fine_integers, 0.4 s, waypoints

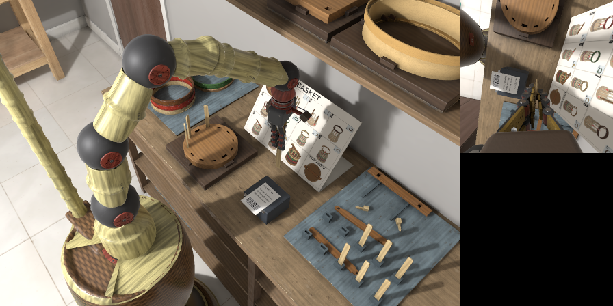R 563 -136 231, 1 -1 -100, 98 18 1, 4. Base. Camera -149 -652 1223, 44 47 -77, 70 -71 -3
56305,-13559,23068,20031,23973,16,402,0,0,0

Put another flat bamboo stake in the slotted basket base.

56734,1176,23007,18349,25384,171,1,-2,-2,0
